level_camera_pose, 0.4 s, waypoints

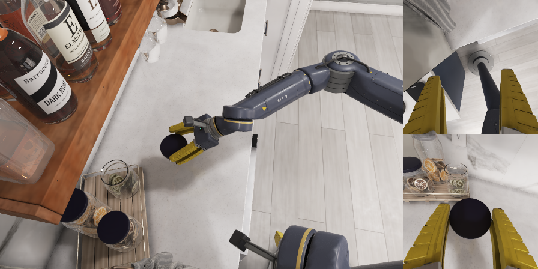R -126 734 391, -83 55 -6, -7 0 100, 83. L 120 598 19, 0 100 0, 41 0 91, 110. Camera 894, -4 86 51, 100 5 0
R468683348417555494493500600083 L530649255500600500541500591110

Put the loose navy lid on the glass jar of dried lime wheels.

R448675339416555503504500600077
